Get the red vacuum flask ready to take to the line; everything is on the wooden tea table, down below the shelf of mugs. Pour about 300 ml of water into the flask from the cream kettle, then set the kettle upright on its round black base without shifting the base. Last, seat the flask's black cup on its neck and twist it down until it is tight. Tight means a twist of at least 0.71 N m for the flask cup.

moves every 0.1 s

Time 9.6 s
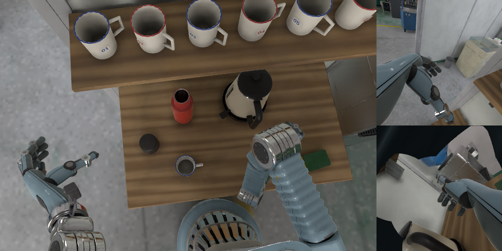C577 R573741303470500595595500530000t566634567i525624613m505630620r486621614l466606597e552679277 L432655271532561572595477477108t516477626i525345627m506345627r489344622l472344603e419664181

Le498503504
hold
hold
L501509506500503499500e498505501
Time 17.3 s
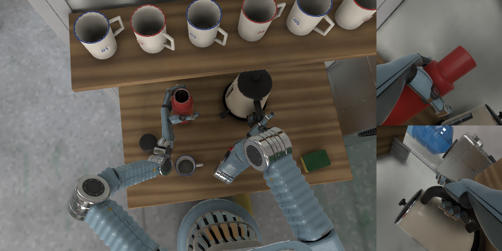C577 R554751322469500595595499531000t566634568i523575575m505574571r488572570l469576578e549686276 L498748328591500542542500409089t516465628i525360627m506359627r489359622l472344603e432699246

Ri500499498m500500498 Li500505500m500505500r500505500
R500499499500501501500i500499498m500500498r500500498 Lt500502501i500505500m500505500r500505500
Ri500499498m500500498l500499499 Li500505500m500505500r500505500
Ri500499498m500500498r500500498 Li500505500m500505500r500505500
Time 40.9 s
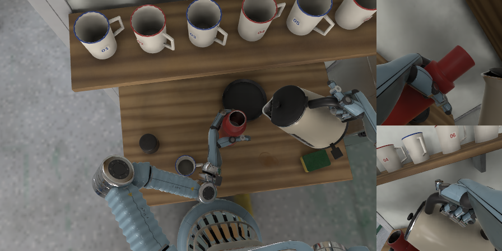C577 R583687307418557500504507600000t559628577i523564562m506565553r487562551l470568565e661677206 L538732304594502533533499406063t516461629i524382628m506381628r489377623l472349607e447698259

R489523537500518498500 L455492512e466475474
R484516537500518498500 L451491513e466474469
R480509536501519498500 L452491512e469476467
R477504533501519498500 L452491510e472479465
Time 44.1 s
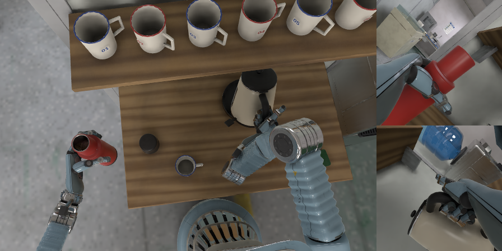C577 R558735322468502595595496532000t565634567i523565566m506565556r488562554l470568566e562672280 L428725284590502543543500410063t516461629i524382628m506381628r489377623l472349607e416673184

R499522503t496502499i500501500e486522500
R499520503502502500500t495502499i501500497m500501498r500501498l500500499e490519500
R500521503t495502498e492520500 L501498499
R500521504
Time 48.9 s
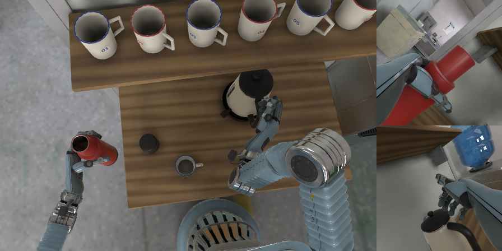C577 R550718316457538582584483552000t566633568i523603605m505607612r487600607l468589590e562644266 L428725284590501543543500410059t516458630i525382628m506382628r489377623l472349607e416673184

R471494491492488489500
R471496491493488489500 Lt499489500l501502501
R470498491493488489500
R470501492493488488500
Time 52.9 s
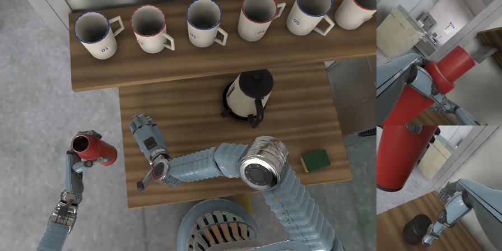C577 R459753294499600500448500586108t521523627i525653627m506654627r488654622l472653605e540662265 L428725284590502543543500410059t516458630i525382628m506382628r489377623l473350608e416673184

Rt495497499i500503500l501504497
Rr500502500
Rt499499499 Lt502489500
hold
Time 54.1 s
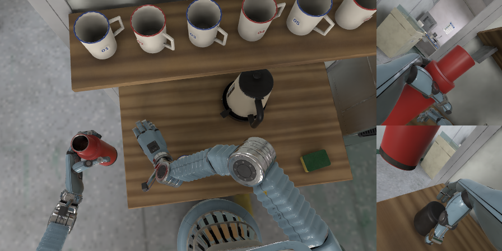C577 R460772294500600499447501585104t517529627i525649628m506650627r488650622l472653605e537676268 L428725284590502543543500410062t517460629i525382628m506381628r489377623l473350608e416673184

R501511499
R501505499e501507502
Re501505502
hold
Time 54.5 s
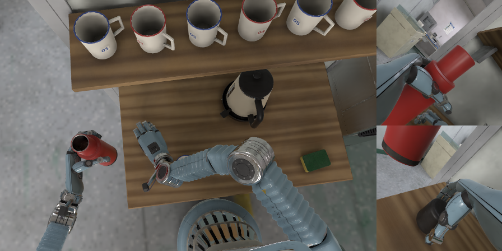C577 R460775293500600499446501584104t517529626i525649628m506650627r488650622l472653605e537679268 L428725284590502543543500410062t517460629i525382628m506381628r489377623l473350608e416673184

hold
Rt500502501i500495500m500495500r500495500l500497501
Rt499503502l500496501
Rt500504500i500495500m500495500r500495500l500495500
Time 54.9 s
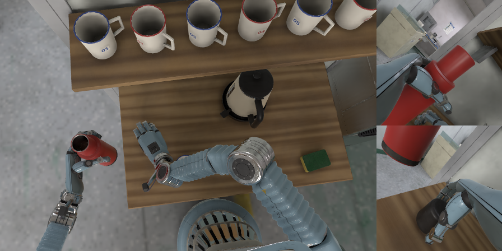C577 R460775293500600499447501585099t516530627i525645627m506646627r489646622l473650607e537679268 L428725284590502543543500410062t517460629i525382628m506381628r489377623l473350608e416673184

Rt500506499i500495500m500495500r500495500l500496499 Lt499486501r500504499
Ri500495500m500495500r500495500l500496499
Ri500495500m500495500r500495500l500496500
Rt500504499i500495500m500495500r500495500l500495500
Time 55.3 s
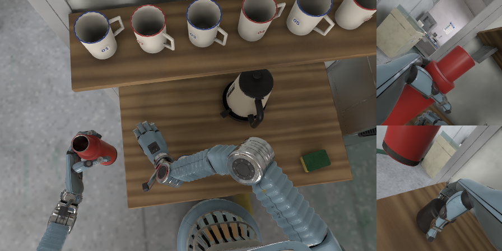C577 R460775293500600499447501585088t516536627i525639627m506640627r489640622l473644606e537679268 L428725284590502543543500410061t516459630i525382628m506381628r489376623l473350608e416673184

Rt500504500i500495500m501495500r500495500l500495500
Rt500505500i500495500m501495500r500494500l500496500
Rt500505500i500495500m500495500r500494500l500496500
Rt499500500i500499500m500499500r500495500l500494500
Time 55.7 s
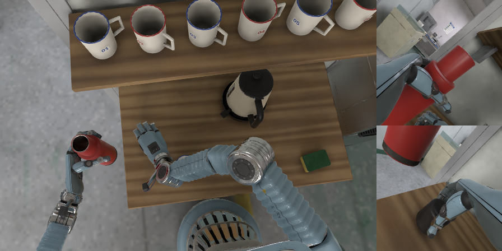C577 R460775293500600499447501585077t517541627i525634627m507635627r489633622l473637607e537679268 L428725284590502543543500410060t516458630i525382628m506381628r489376623l473350608e416673184

Rt499505501i500495501m500497501
Rt500513501i499489501m500494500
Rt501519501i499486501m500492500
Rm500492500
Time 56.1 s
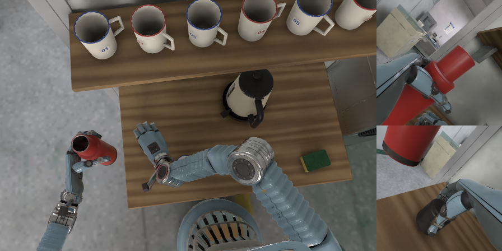C577 R459775293500600500447500585072t516546628i525634628m507635627r489630622l473633607e537679268 L428725284590502543543500410060t516458630i525382628m506381628r489376623l473350608e416672184

Rt501517501i499483500m500489500r500497500l500498500
Rm500488499
Rr500496501
Ri499482500r500496501
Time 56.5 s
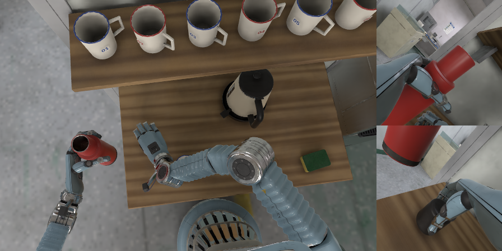C577 R460775293500600500447500585070t516548629i525633628m507635627r489629622l473631607e537679268 L428725284590502543543500410060t516458630i525382628m506381628r489376623l473350608e416673184

hold
hold
hold
hold
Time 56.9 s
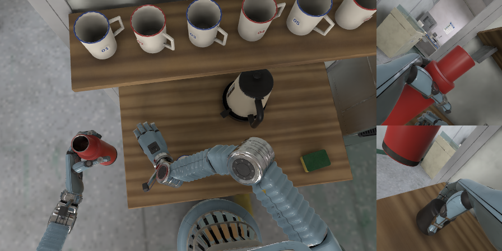C577 R460775294500600500447500585070t516548629i525633628m507635627r489629623l473631607e537679268 L428725284590502543543500410060t516458630i525382628m506381628r489376623l473350608e416673184

hold
R501499500
R501491500
R501481500
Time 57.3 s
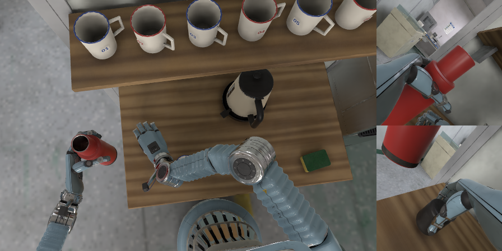C577 R460772294500600499447501585070t516548629i525633628m507635627r489628623l473631607e537678268 L428725284590501543543500410060t516458630i525382628m506381628r489376623l473350608e416673184

R506469501
R511460501
R517454503
R522453504 Lt502488501i499516497m500510497
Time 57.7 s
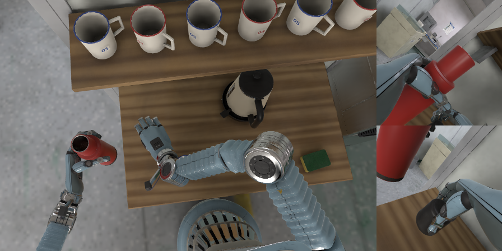C577 R465755295500600500447500585070t516548629i525633628m507635627r489628623l473631607e544664269 L428725284590501543543500410060t516458630i525382628m506381628r489376623l473350608e416673184

R526454504
R528455505e532460495 L503498500
R529455505 L511498503499501501500
R530455505 L522499507500503501500
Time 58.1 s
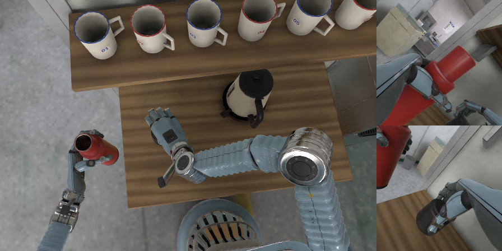C577 R475738297500600500446500584069t516548629i525633628m507635627r489628623l473631607e558647267 L430725285591502542542500409058t517457631i525383628m506382628r489377622l473350608e416673184

R531455504 L535499513500506501500
R533457503500499500500 L544500517500508501500
R535459502500497500500e544472484 L548499517500509501500
R537461501500496499500 L549500517500509501500
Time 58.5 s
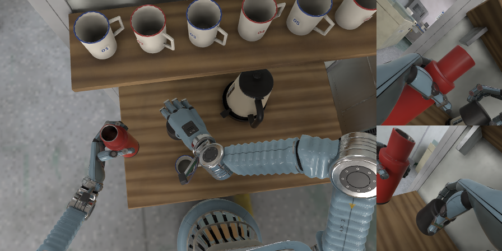C577 R491717298499600500444499583069t516548629i525633628m507635627r489628623l473631607e576634262 L451726292595502530530501405058t517457631i525383628m506382628r489377622l473350608e415674191

R539463499500495499500 L548500517500508502500
R541465497499494499500 L548502516499508502500
R544468496499493500500 L549503516499510501500t500490500r500504500
R546472495500492500500e558498476 L549505515500510501500e504507536
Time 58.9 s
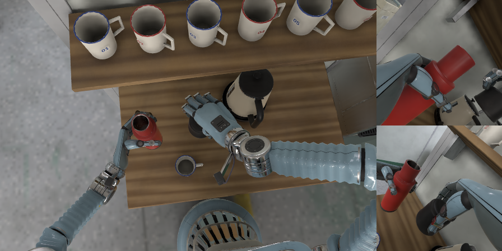C577 R510703297499600500436500577069t516548629i525633628m507635627r489628623l473631607e600628253 L472727299599503516516501401060t517458630i525383628m506382628r489377623l473350608e415677204

R547478495500490499500e561511480 L548508514500510501500e506508539
R547483494500489499500e562524486 L548509512500511501500e508510538
R541490494499491500500e551524487 L548510509500511501500e509512537
R530496495499493500500 L549510505500511501500e512512536
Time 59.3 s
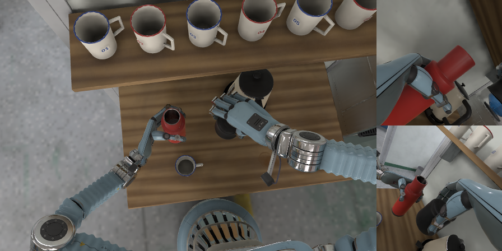C577 R528696295499600500426499567069t516548629i525633628m507635627r489628623l473631607e626636246 L494732303600503499499501400061t516459630i525382628m506382628r489377623l473350608e418682221

R515499496500495499500 L548511499499512501500
L547511495499512501500
L547508490500511500500
R500500500 L548505487500511500500e514511524
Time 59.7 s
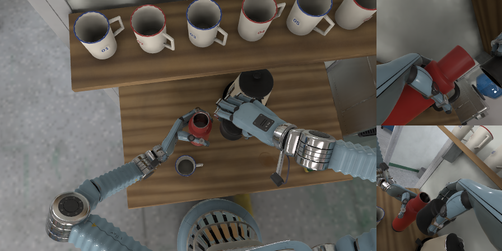C577 R530696294500600500424500565069t516548629i525633628m507635627r489628623l473631607e630639244 L516737300598503480480501402061t516459630i525382628m506382628r489377623l473350608e424688234

L549502486500511501500e516505525
L547500486500510501500
L537499487500508501500
L526498490500506501500
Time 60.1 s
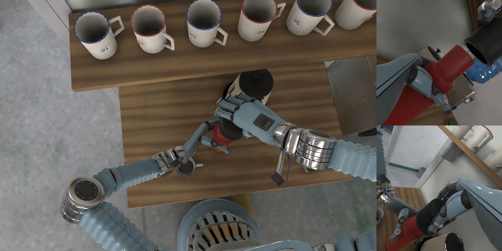C577 R531696294500600500424500565069t516548629i525633628m507635627r489628623l473631607e630639244 L534738293594503467467500406061t516459630i525382628m506382628r489377623l473350608e431691244

L513498495
hold
hold
hold
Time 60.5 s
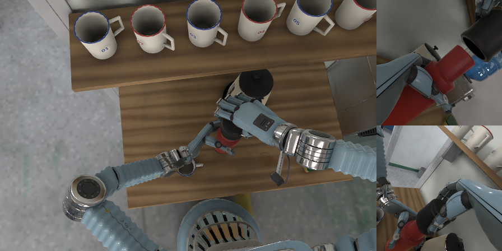C577 R531696294500600500424500565069t516548629i525633628m507635627r489628623l473631607e630639244 L536738293594503465465500406061t516459630i525382628m506382628r489377623l473350608e432692245

R502505499499500501500
R503511499
R502511500500500501500
R501509499
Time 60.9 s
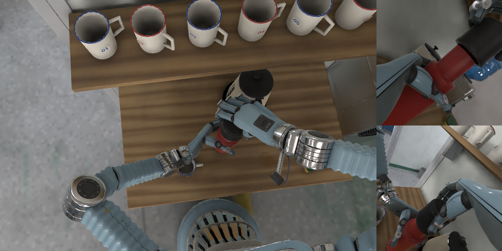C577 R531701294499600499424499565069t516548629i525633628m507635627r489628623l473631607e631640245 L536738293594503466466500406061t516459630i525382628m506382628r489377623l473350608e432692245

R500509499
R500508499
R500505499
R500501499
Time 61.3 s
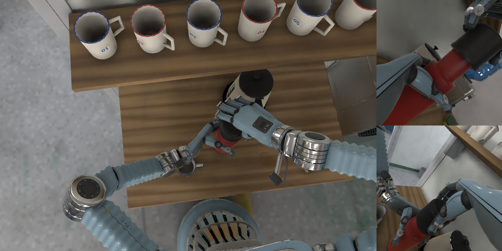C577 R531704294499600499424499565069t516548629i525633628m507635627r489628623l473631607e631641246 L536738293594503466466500406061t516459630i525382628m506382628r489377623l473350608e432692245

hold
hold
R500512499e497499503
R499524499
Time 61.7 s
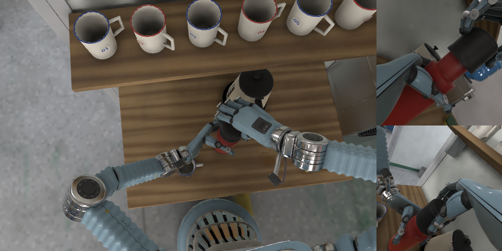C577 R531707294499600499424500565069t516548629i525633628m507635627r489628623l473631607e630641246 L536738293594503466466500406061t516459630i525382628m506382628r489377623l473350608e432692245

R499525499 Lt499487500
R500519499
R500510499
Rt501514499i498482500m500488500r501497500
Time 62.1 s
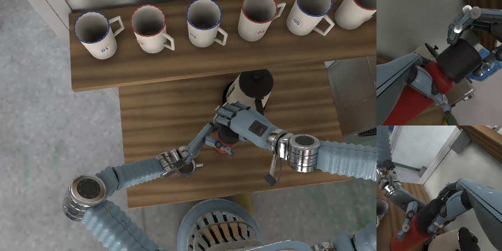C577 R531714294498600499424499565070t516548629i525633628m507635627r489628623l473631607e629644250 L536738293594503466466500406062t515460629i525382628m506381628r489377623l473350608e432692245

L500497500501501500500
hold
hold
R500502498500517499500 L501497500501493501500
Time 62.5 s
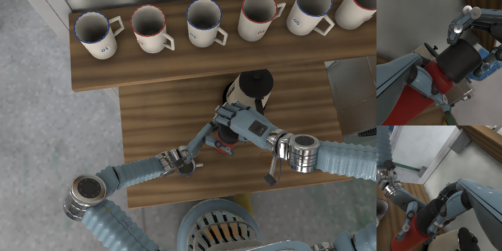C577 R531714294499600499426499568071t517546628i525633628m506635628r489628623l473631607e629644250 L536738293594503466466501406062t514460629i525382628m506381628r489377623l473350608e432692246

R499502498500534499500 L501497500501486501500t502487501r501504499
R498501499500540500500 L499497499500484501500
R498501499500541499500 L500497500500485501500
R499502500500541498500e431475512 L501498500501485501500
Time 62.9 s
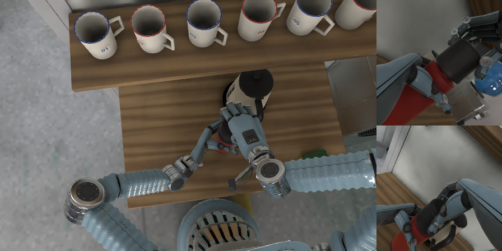C577 R530714294499600501478499597071t517546628i525633628m506635628r489628623l473631607e612637257 L537738294599503490489500401062t515460629i525382628m506381628r489376623l473350608e430697243

R498502500500541499500 L501498500501484501500
R499502499500541499500 L500498500500484501500e510508510
R499501500499541498500 L501497500500484501500
R500501500499541498500e441501500 L502497500501484501500
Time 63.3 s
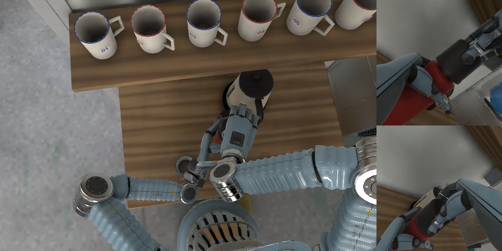C577 R530714295500600501539499592071t517546628i525633628m507635628r489628623l473631607e583631259 L536738296599504515515500401062t516460629i525382628m506381628r489376623l473350608e434701247

R500502500500541499500 L502498500501484501500
R500502500500541499500 L501498500501485500500
R500501500500541499500e459516503 L502497500501485500500
R500501500500541499500e460514498 L501497500500484500500e526518516
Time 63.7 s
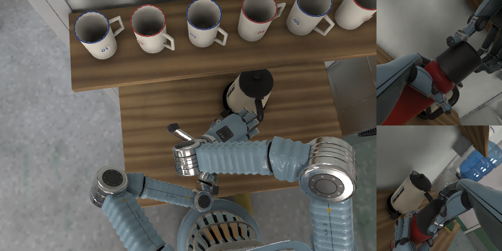C577 R530714296502600501586498552071t517546628i525633628m507635628r489628623l473631607e562636260 L536738297592505539539500408062t515460629i525382628m506381628r489376623l473350608e442711252

R500501499500539500500e463513495 L501498500500485500500e530512518
R500501499500525500500 L501498500501490500500
R500501499500509500500
R500500498 L502497500500500500500
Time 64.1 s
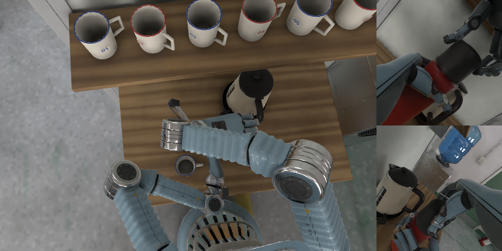C577 R530715296502600500597498523071t517546628i525633628m507635628r489628623l473631607e552640259 L536738298587504550550501413062t515460629i525382628m506381628r489376623l473350608e450715257

hold
hold
R500500499500500500500
hold
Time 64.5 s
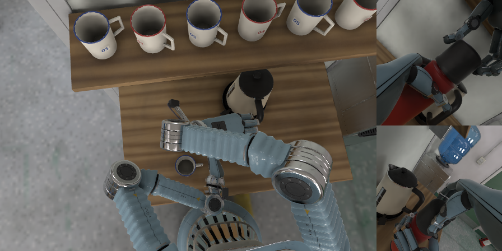C577 R530714296503600501597497523071t517546628i525633628m507635628r489628623l473631607e552640259 L536738298587504549549501413062t515460629i525382628m506381628r489376623l473350608e450715257

Lt503487501
hold
Rt500514500i498484500m500490500r500497500
R500500499t500506500i499493500m500496500r500499500
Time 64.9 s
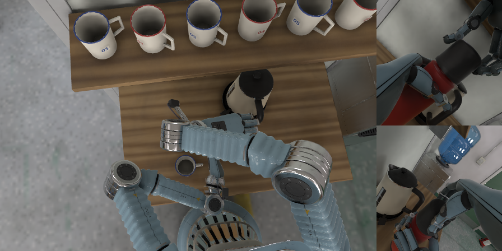C577 R530714296503600501597497524072t517546628i525633628m506635628r489628623l473631607e552640259 L536738298587504549549501413061t516459630i525382628m506381628r489376623l473350608e450715257

Rt500499500i500501500m500501500r500501500
Rt500498500i500503500m500502500r500503500l500503500
Rt500496500i500504500m500504500r500505500l500505500
Rt500489500i500511500m500512500r500513500l500517500
